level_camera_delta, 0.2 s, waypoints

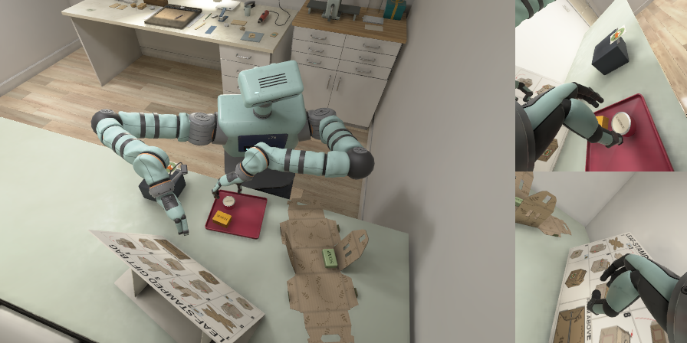R -191 704 387, 12 97 -21, 47 -25 -85, 11, tips 14 23 91, 14 56 91, 6 37 62. L -85 793 581, -4 100 0, 98 4 21, 63, tips 13 -2 105, 18 -77 105, 3 -77 105. Base. Camera 872, 2 76 65, 100 -2 0

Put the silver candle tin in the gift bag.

R500500500500500500501t500500500i500500500m500500500 L499511500500501500499t500500500i500499500m500500500 B500500500
